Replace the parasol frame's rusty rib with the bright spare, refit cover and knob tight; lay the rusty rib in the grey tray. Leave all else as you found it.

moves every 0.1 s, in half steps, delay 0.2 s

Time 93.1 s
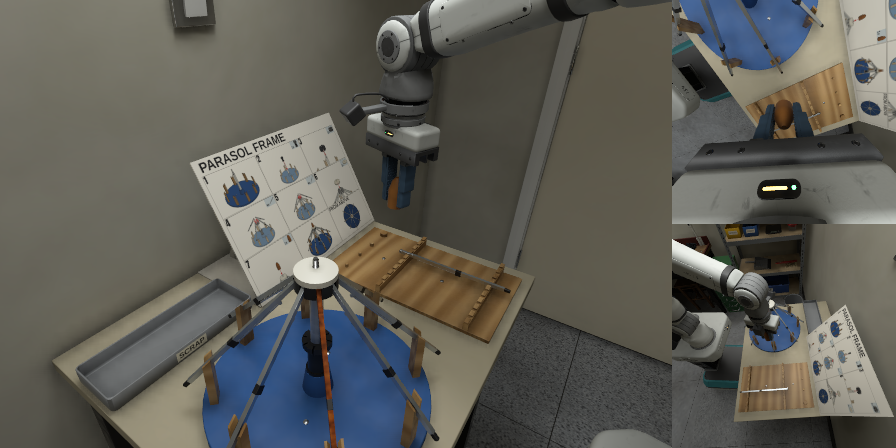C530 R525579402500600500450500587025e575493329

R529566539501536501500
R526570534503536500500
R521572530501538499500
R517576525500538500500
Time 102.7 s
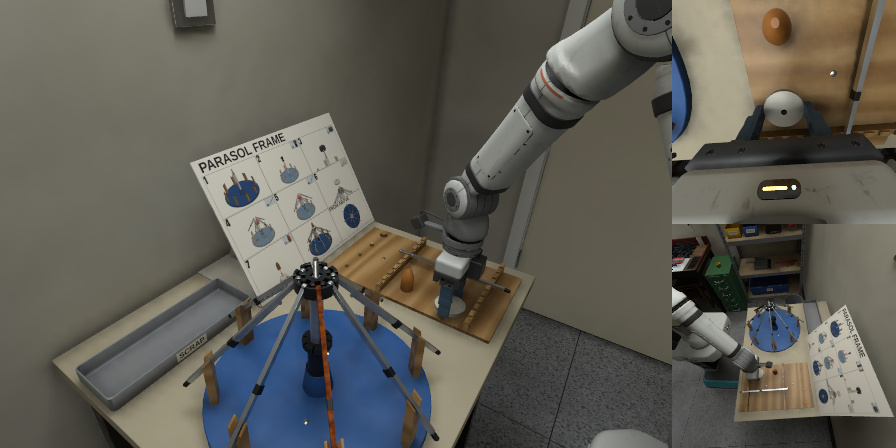C530 R554634403500600500558500581057e575502350

hold
R500500500500500500515
R500496500
R500484500
R500468497
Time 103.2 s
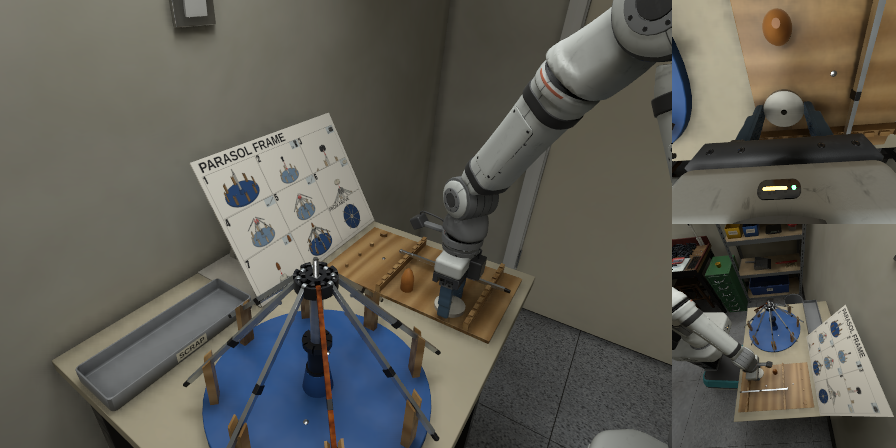C530 R554634403500600500558500581065e575502350

R494442489501504501500
R487422476503508503500
R476410459507516504500
R467410448509520506460
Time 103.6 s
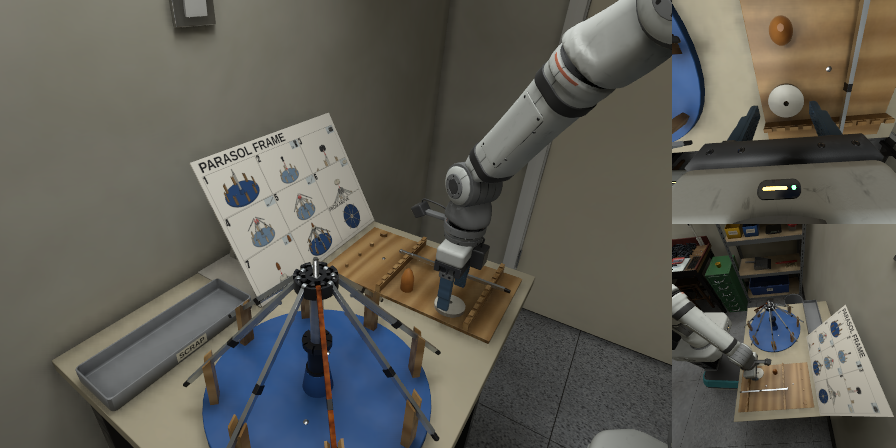C530 R552620400499600502562499579072e578497341

R458412440510524507460
R456418437510524507460
R450422434510524507464
R444426434510524507500
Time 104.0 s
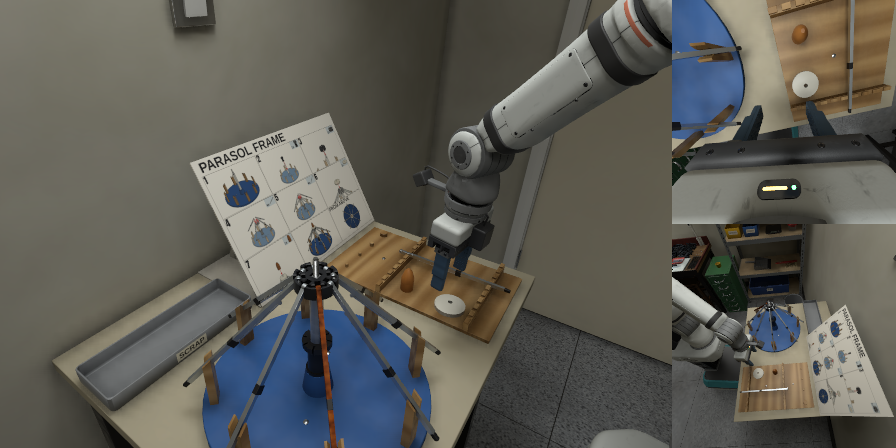C530 R544602387495599510574497567049e584489319

R441430434510524507500
R440432433510524507500
R434436433510524507500
R430440431510524507500
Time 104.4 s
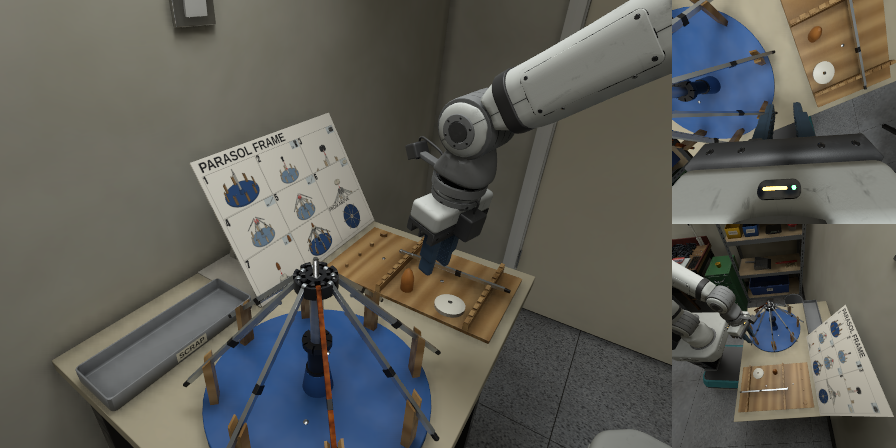C530 R533589375493598518584496554026e592487304

R427446431510522507500
R423452433510522507500
R419462431509524508500
R413472432509524508500
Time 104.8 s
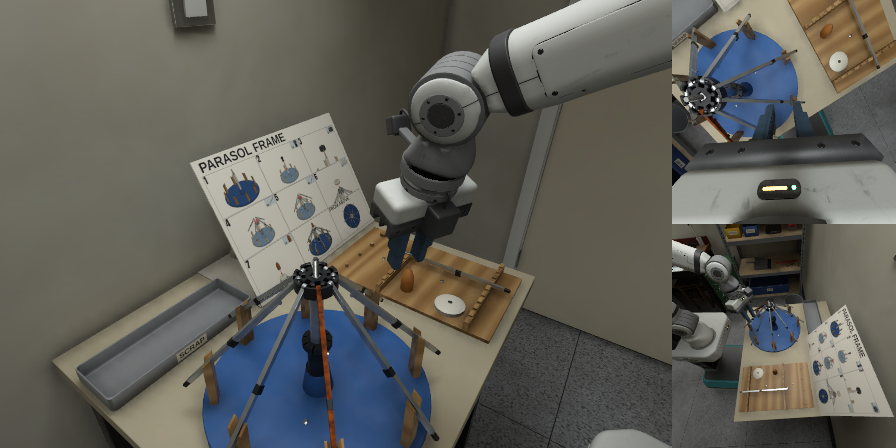C530 R519577360493596527592496539026e597487300

R415492436509522506500
R419514443509520506500
R435540458506518506500
R454556472506514506500
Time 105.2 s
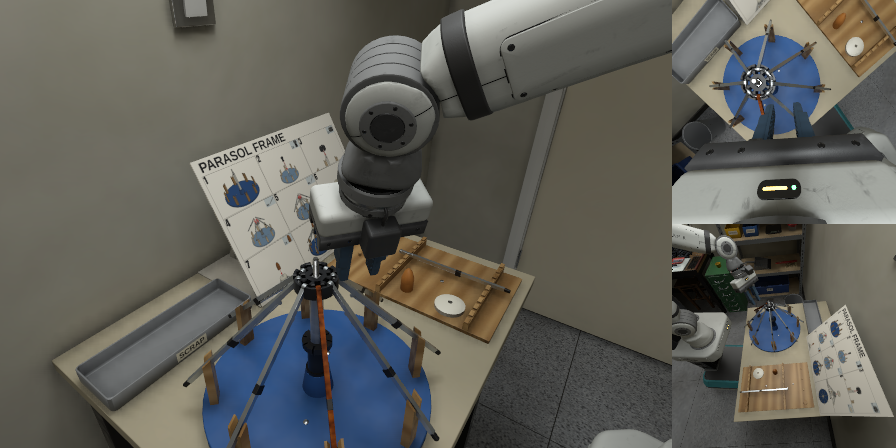C530 R502575346494594535597498523026e589487303

R476556487
R490542493501502501500
R499522499
hold
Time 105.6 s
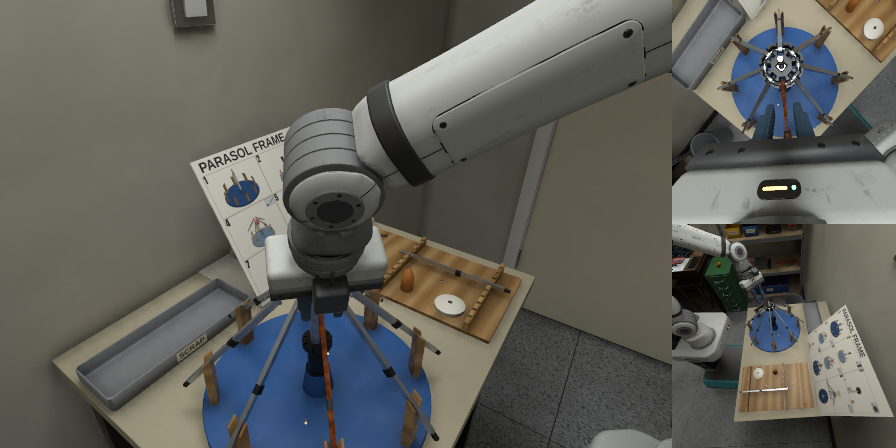C530 R495586343494592538599499516026e579488305

hold
hold
R501508496499502501500
R501518490
R503530483
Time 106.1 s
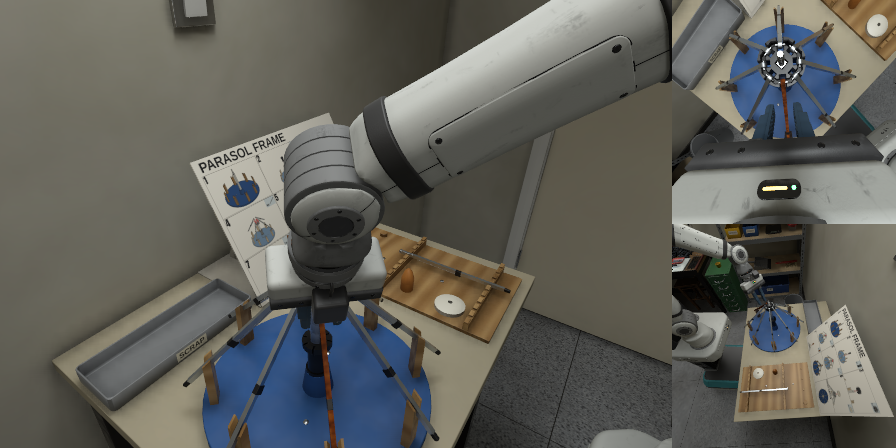C530 R495587342494592538599500516026e579488305

R504538476
R505544474
R505544474
R505538477
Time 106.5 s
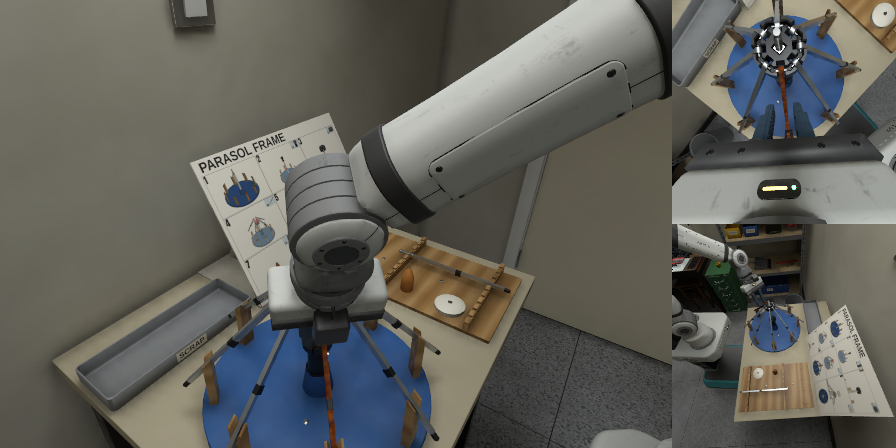C530 R496594338494593538599500515026e576489304

R504530482
R503524486
R501518490
R501512493
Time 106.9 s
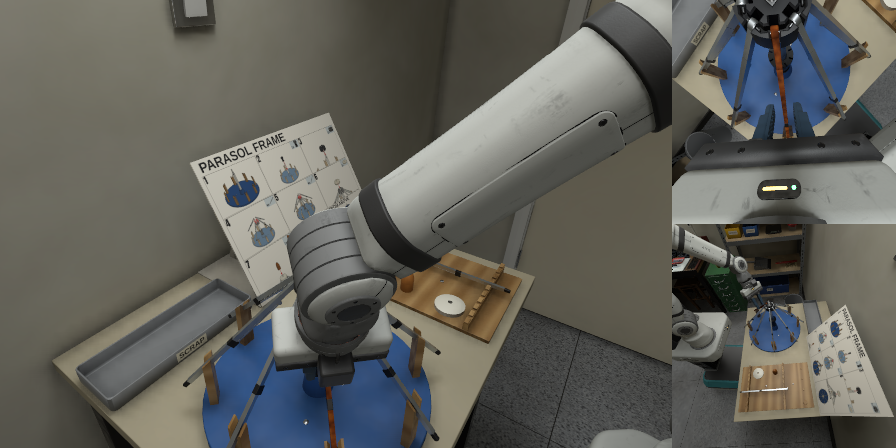C530 R497601334494592538599500515026e573489304

R501506496
R500502497
hold
R500500500500500500474
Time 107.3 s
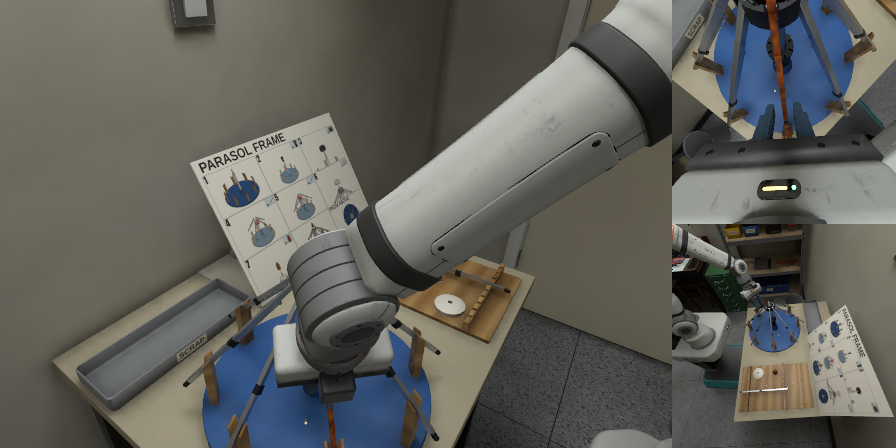C530 R497603333494593538599500515026e572490304

hold
hold
hold
hold
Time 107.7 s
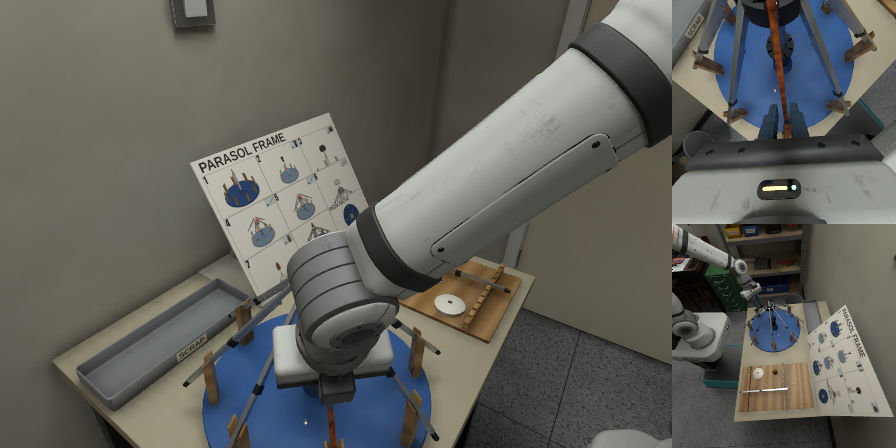C530 R497604333494593538599500515008e572490304

hold
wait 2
R500494500
R500488500
R500482500
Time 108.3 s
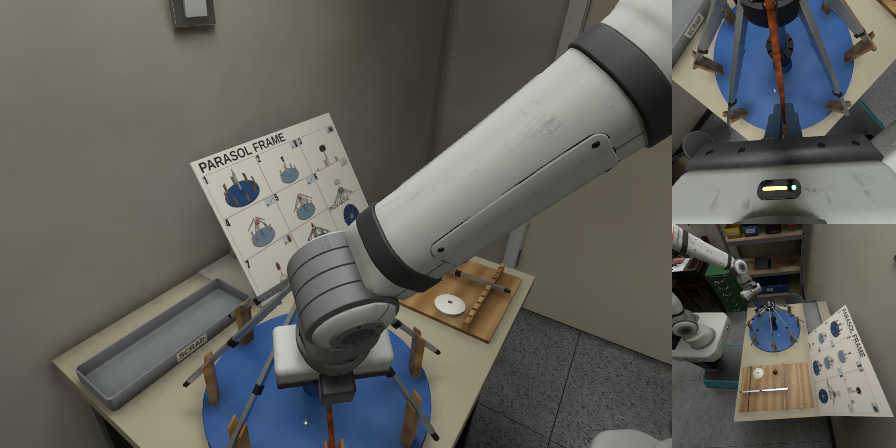C530 R497603333494592538599500515005e572490304

R500476500
R500470500
R500460500
R497442500497504500500
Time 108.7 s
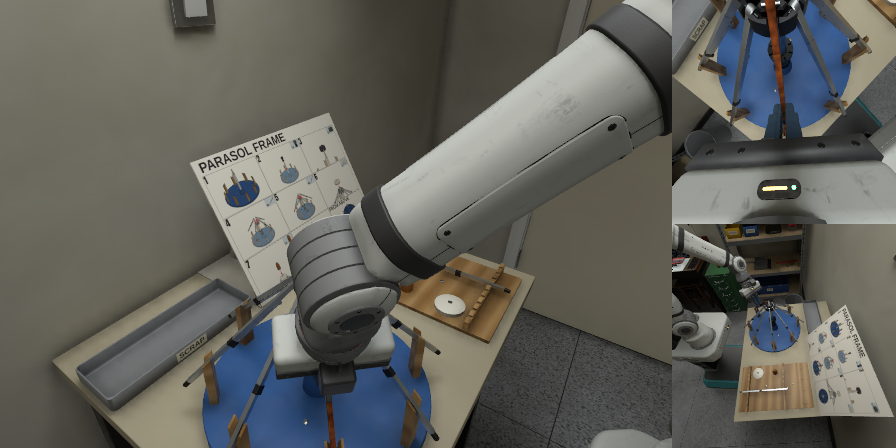C530 R497598333494593537599500515005e575489304

R496426501493508501500
R487414507486514506500
R476412513479518507500
R459430524479520507500
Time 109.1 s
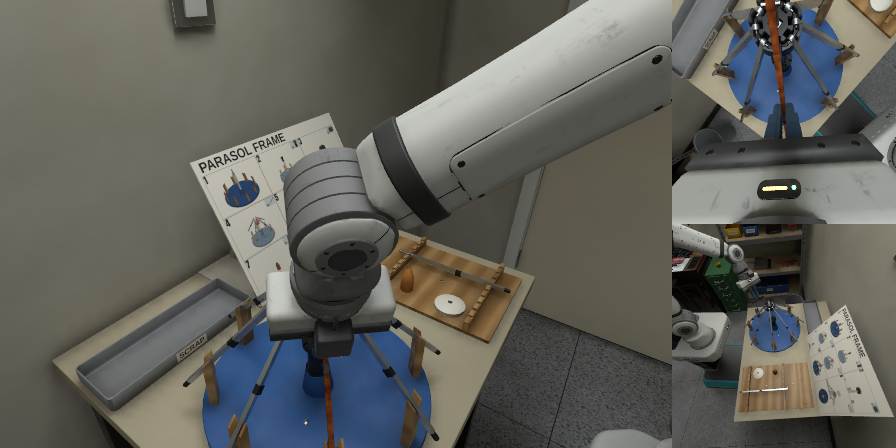C530 R496584333494594533599503510005e582488303

R447458534480520506500
R431494547480520506500
R421518554479520507500
R419538557477522509500
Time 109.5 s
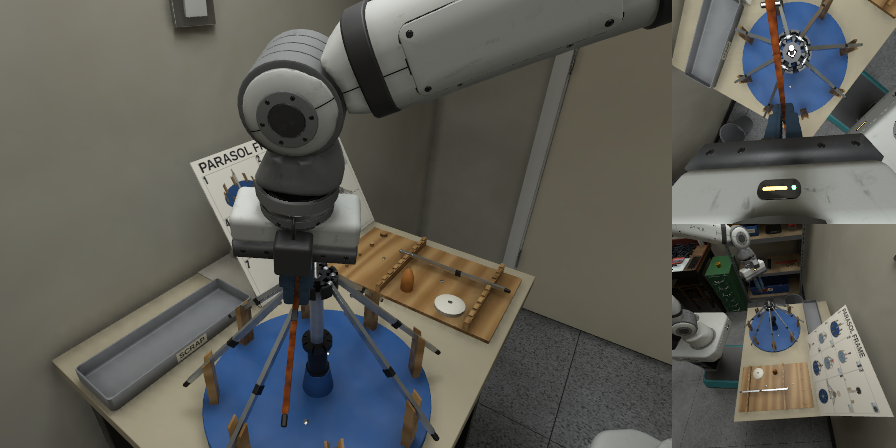C530 R485574340494598518600508494005e575489307

R420550556477522509500
R426556556477522509500
R426560556477520509500
R428562556479520507500
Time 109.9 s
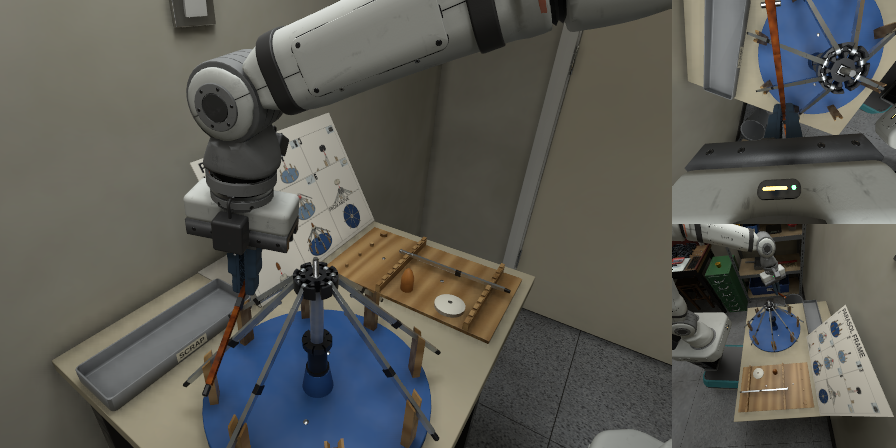C530 R468584352490600503597510477005e556496317

R430564554480520509500
R431566553480520509500
R433564554482518507500
R433566557482518507500
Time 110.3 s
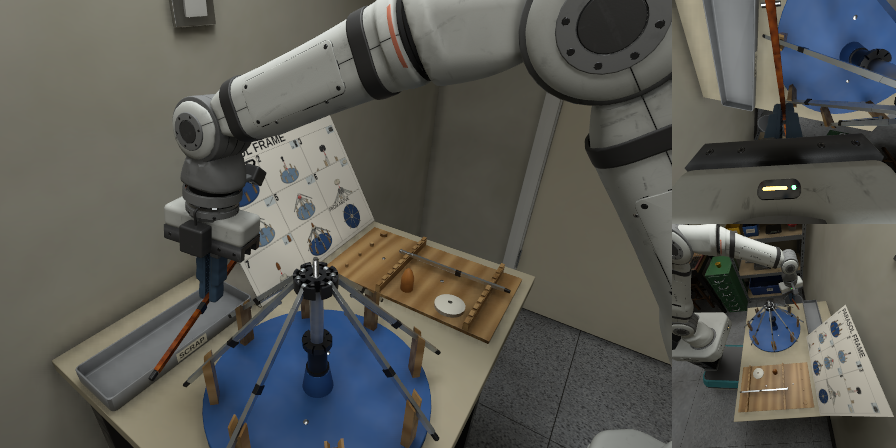C530 R453597363485598489592510462005e540507330

R434568556482518507500
R437568556482518507500
R438568554483516506500
R445568550486514506500
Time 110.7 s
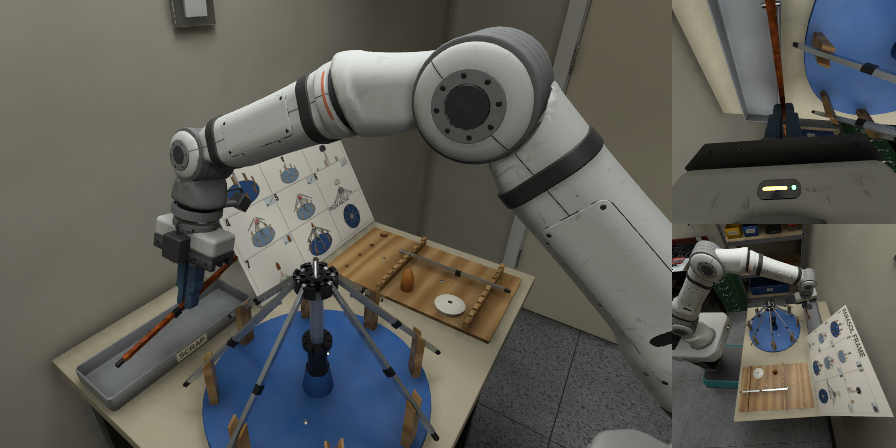C530 R439611375479595478586507449005e527525343

R455564543490510504500
R471550527494506503500
R486536514
R496516504
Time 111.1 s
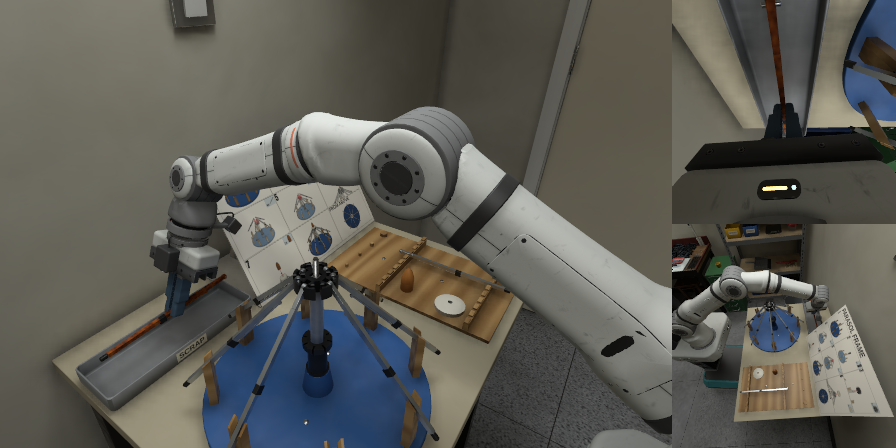C530 R429625384474592472581505442005e519543351

hold
R500500500
hold
R500502500
R500516500
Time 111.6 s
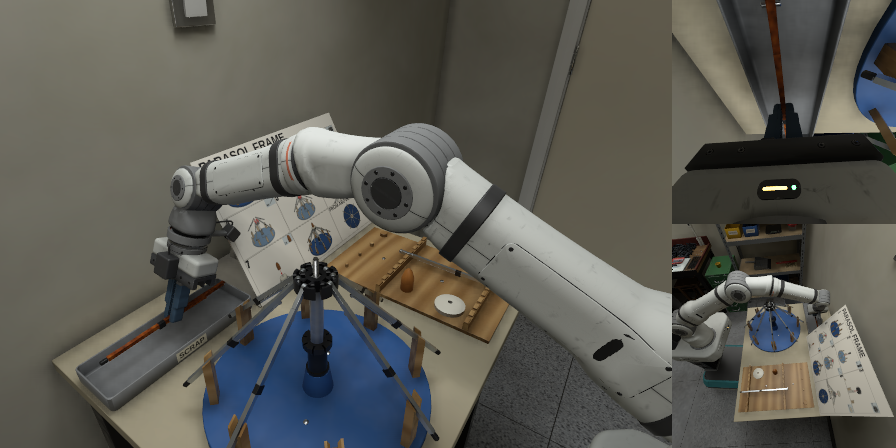C530 R429626384474592472581505442005e518544352

R500532500
R501536499
R501528499
R500516500
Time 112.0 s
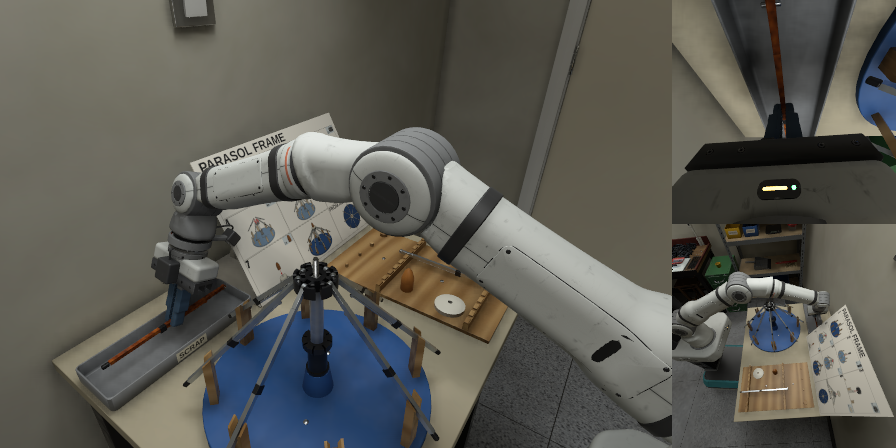C530 R429631384474592472581505442005e518547353

R500510500
R500506500
hold
R500502500
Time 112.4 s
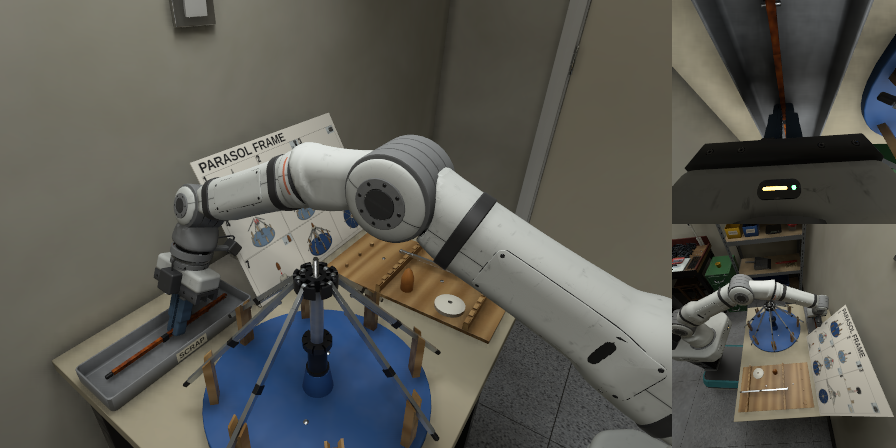C530 R429634384474592472581505442005e517548353

hold
hold
R500500500
R500498500499500501511
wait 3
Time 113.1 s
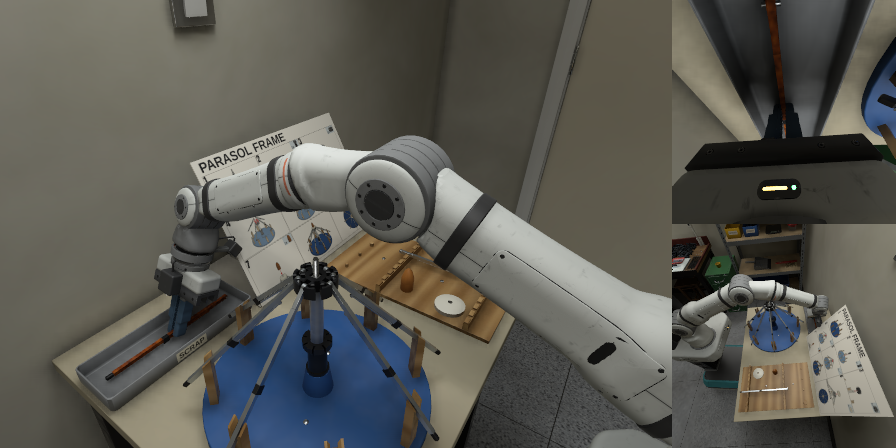C530 R429635384474592471581505442005e517548353

hold
hold
R500498500
R500490500
R500480500
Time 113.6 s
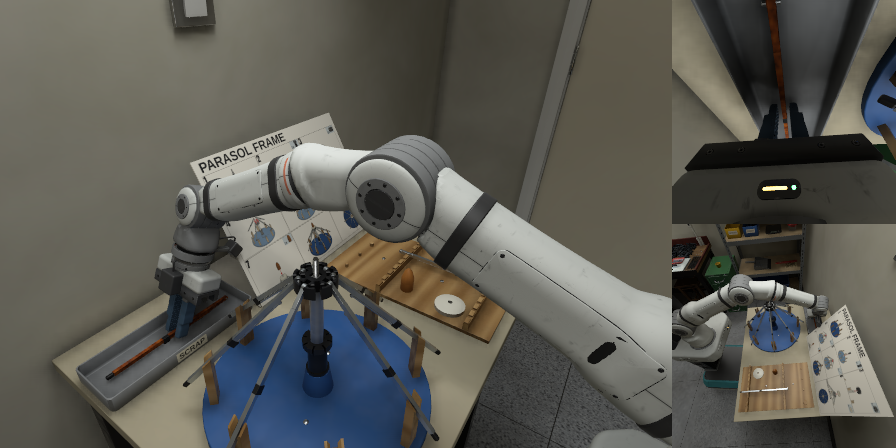C530 R429634384473592471581505442016e517548353

R500464500
R503450500
R508430500501494499500
R521412501501488499510
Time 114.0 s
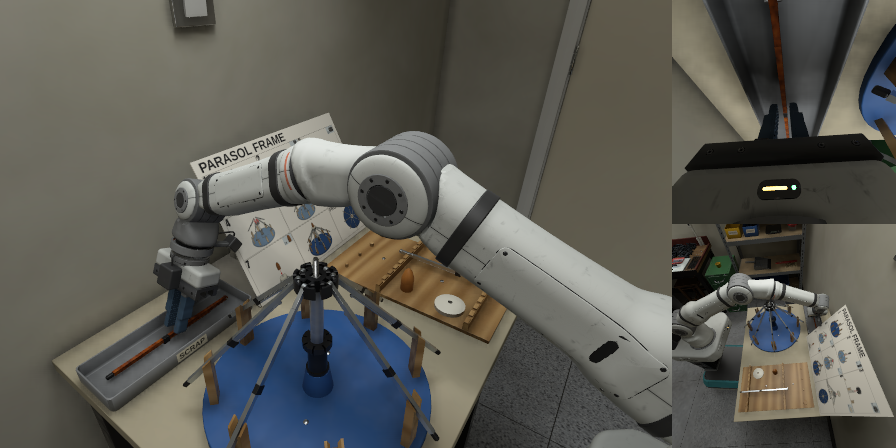C530 R429629384473592471581505442016e518545352

R545408502500476500500
R569414506500466500500
R589432512500462497500
R601448517500462497500
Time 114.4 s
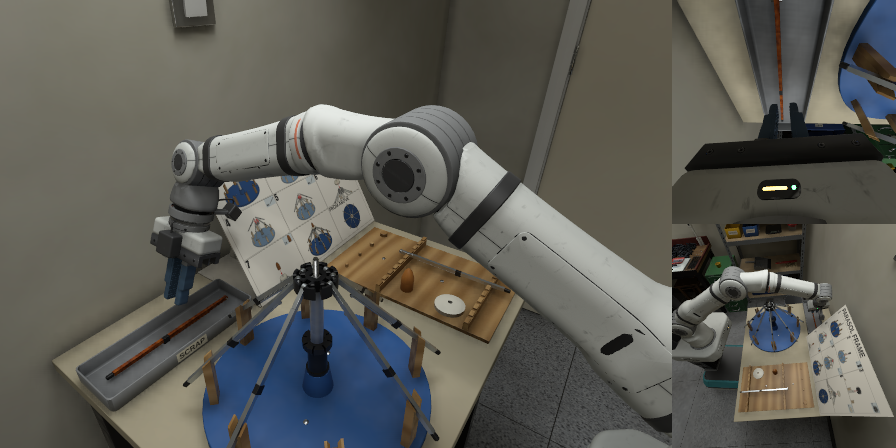C530 R435612385477592469588506453022e524535351

R608464524500460497500
R612476529500460497500
R613488533500460497500
R613496536500460497500
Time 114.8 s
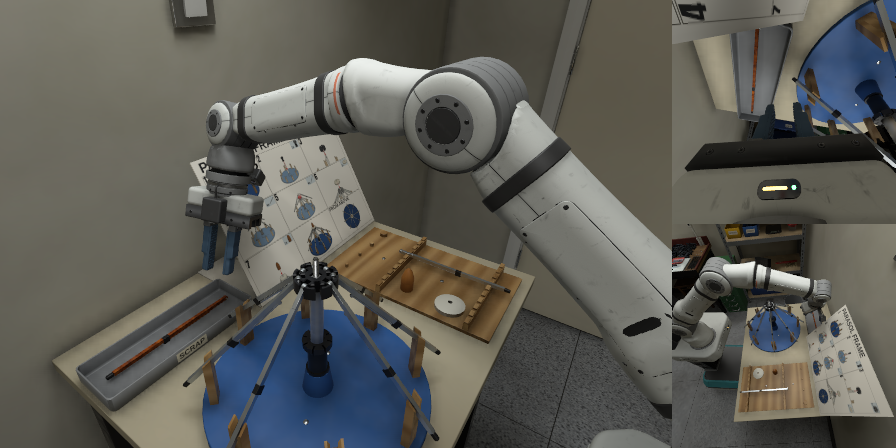C530 R456601389487593465598505479026e535524353

R612502540500460497500
R611506544500460497500
R611510547499460496500
R609512548500460497500
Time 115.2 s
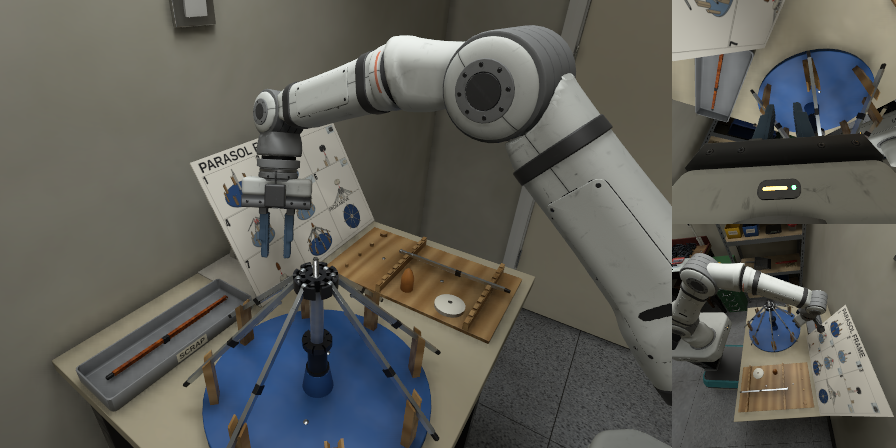C530 R480601397499593463600504507026e544519356

R605514550500460497500
R605516553500460497500
R602522556500462497500
R600524558501462496500
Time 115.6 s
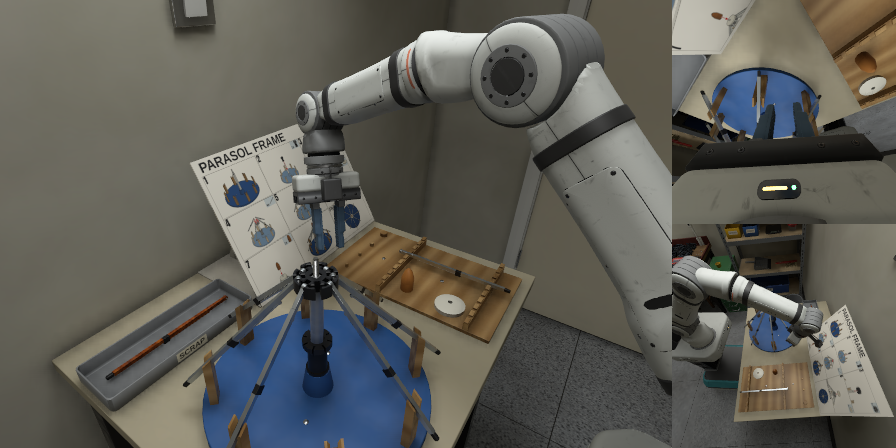C530 R502603408510593464593503535026e551518360

R598526560503460497500
R595528563501460499500
R594532564500462497500
R590536566500462497500
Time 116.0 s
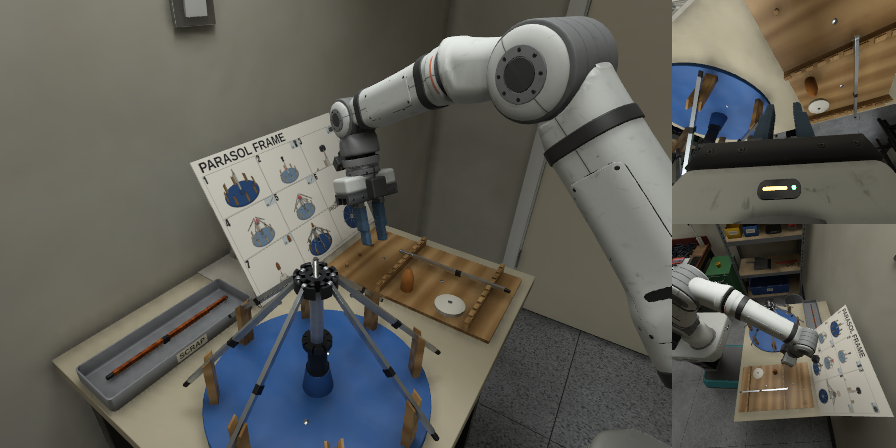C530 R523608420521593469580502560026e556520366

R578540560501468499500
R566540553501476499500
R544538538501486499500
R523532522501494499500
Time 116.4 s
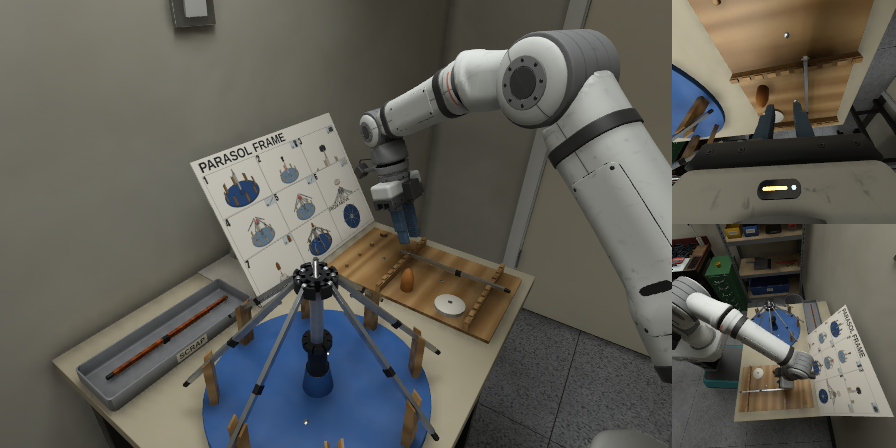C530 R541616433529593475563501578026e561524372

R509518508
hold
hold
hold
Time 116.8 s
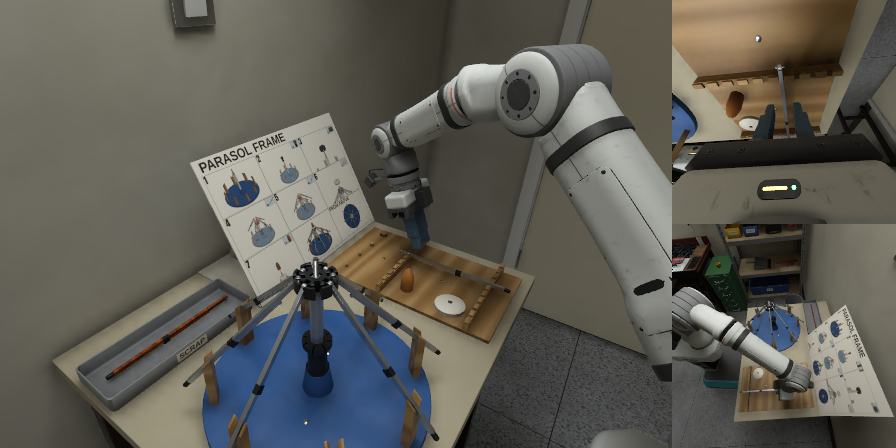C530 R545622438530592477559501581026e562527375

R510510490
R517520483501498501500
R514532486
R504540496
R500538500
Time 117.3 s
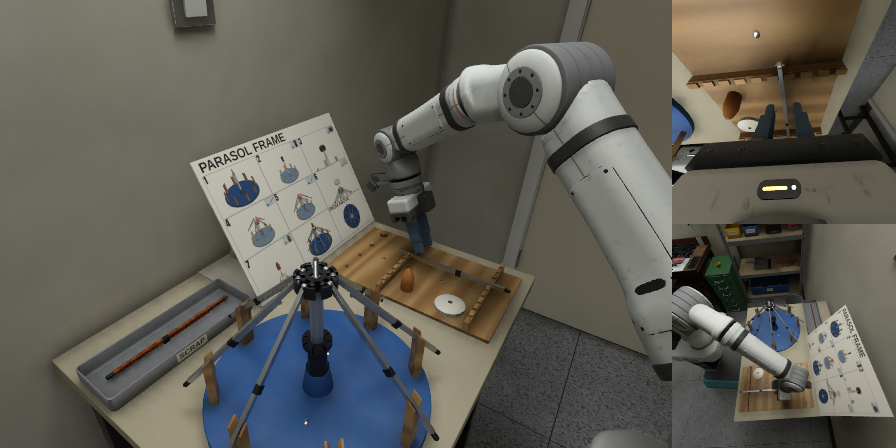C530 R547624436530593478559500581026e563525374

R500526500
R500514500
R500510500
R500504500
